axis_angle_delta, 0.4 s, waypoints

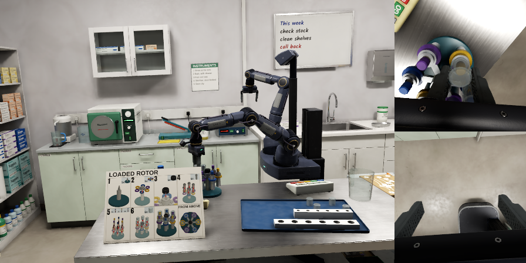R 170 -494 423, 1 -28 -96, -100 -4 0, 110. L 633 381 159, 0 0 -100, 46 -89 0, 31. Base. Camera 662 2105 690, -2 -98 -19, -100 3 -4

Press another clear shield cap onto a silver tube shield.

right position: 0.0 0.0 0.0; rotation: -0.85 -0.53 -0.02 0.1
left position: 0.0 0.0 -1.1; gripper: 0.0
base: 0.0 0.0 0.0
